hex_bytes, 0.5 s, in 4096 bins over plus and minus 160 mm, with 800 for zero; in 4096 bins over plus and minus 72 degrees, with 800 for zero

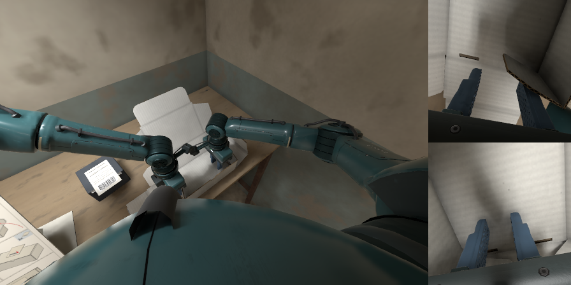R 10 577 361, -1 100 0, -63 0 78, 28. L -133 539 242, -2 100 2, 63 2 -77, 45. Base. Camera 592, 0 78 63, 100 0 0

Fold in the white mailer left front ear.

800800800800800800BDF9E487090080080080096D800800800
